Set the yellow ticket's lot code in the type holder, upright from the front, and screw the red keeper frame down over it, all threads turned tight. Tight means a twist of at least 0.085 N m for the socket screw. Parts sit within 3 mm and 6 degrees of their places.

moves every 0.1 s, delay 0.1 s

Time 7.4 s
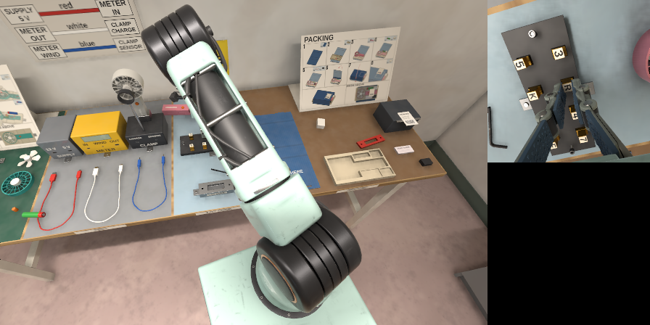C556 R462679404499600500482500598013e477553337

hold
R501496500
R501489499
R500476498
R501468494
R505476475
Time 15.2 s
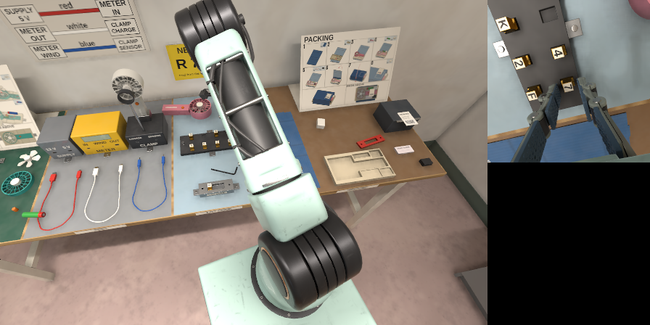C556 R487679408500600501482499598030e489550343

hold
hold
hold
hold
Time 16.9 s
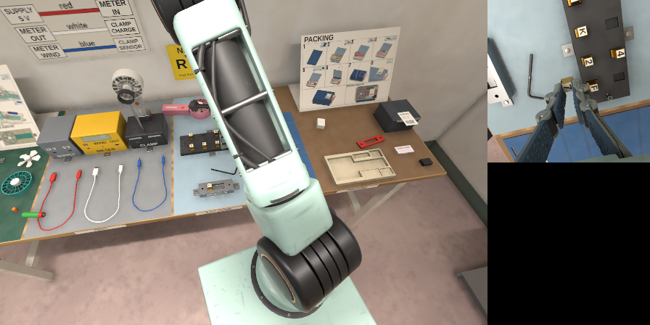C556 R483668380500600501483499598013e486530326

R492501452
R493501451
R493501452
R493502456
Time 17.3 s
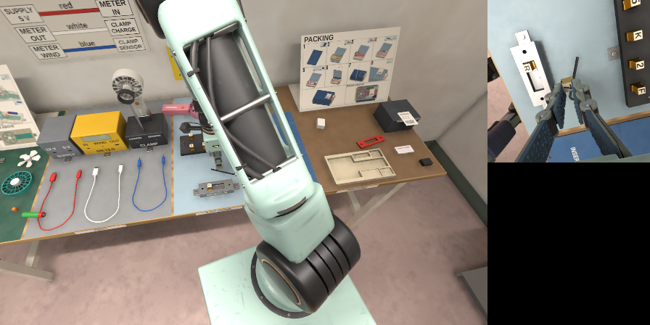C556 R480668358500600501483499598013e485522316

R494505464498500500500
R497511478
R499515492
R500510498
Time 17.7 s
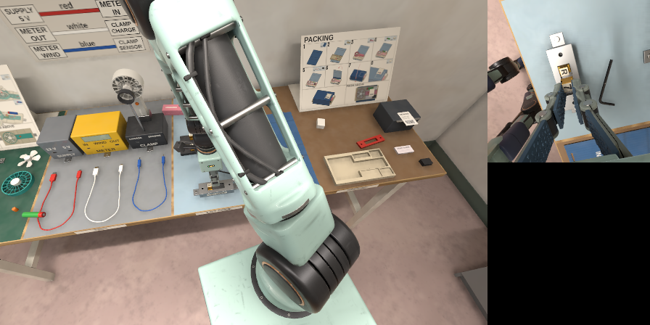C556 R478672345500600500483500598013e484520312

hold
hold
R500500500
R499502500501501500500
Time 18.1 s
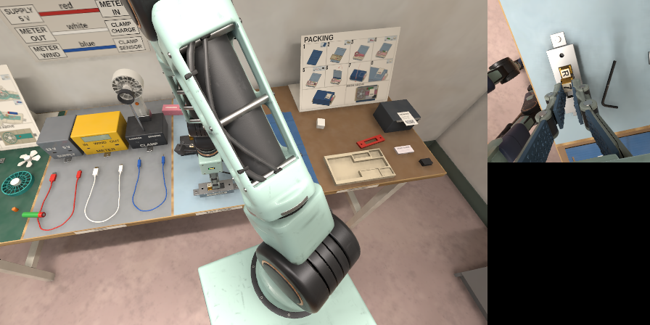C556 R478673345500600500483500598013e483521314

R498503500
R498504500
R499504501
R499505501
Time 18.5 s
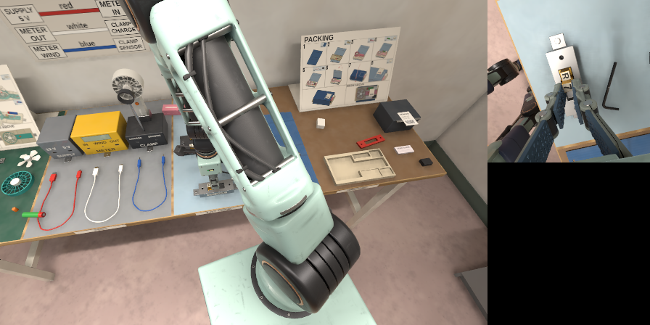C556 R477675345500600500483500599013e483522314

R499505500
R499505500
R500504500
R500504500
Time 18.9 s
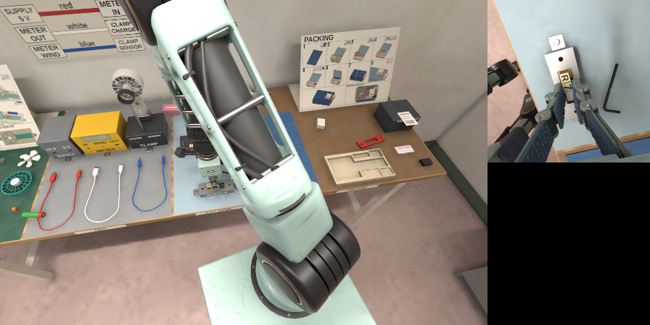C556 R477677345500600500483500599013e482524316

R500504500
R500500500
hold
hold
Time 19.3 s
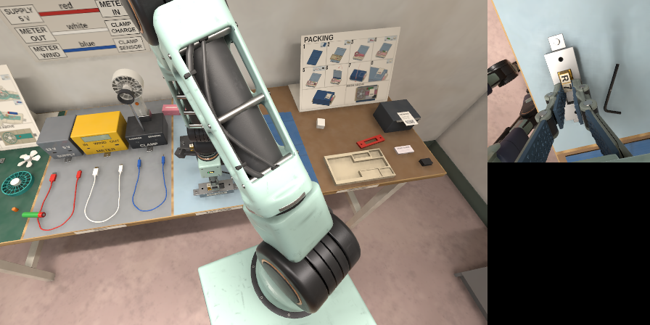C556 R477678345500600500484500599013e482524317

hold
hold
hold
R500500500500500500517
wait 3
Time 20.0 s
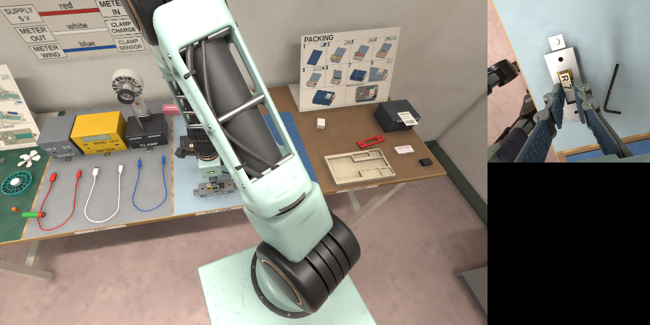C556 R477678345500600500484500599022e482524317

R500499500
R500492500
R500486502
R500485513
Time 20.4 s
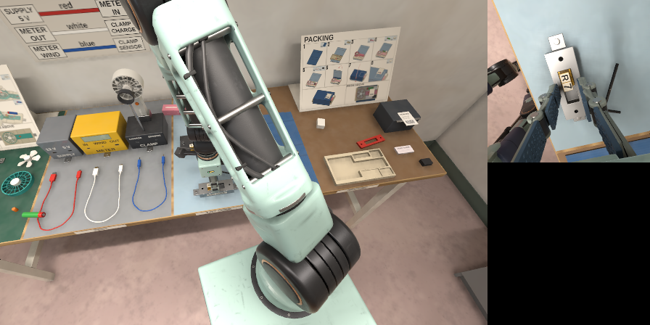C556 R477677345500600500484500599030e482523316

R500488527
R500494540
R500499549
R500501552
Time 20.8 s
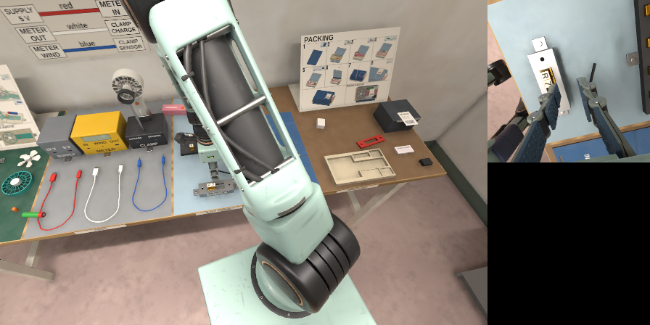C556 R477671356500600500484499599030e483523316

R500500554
R500500552
R500500551
R501504541
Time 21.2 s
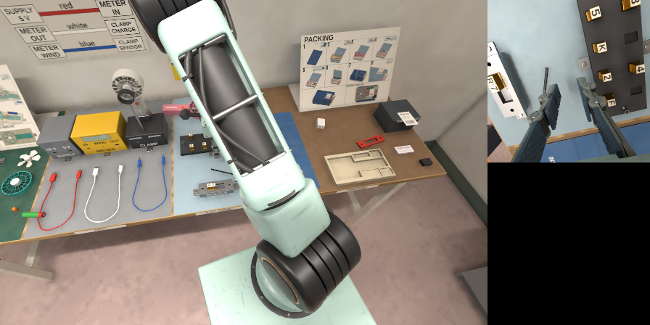C556 R476671379500600500483500599030e482532325

R501507529
R500505515501499500500
hold
hold
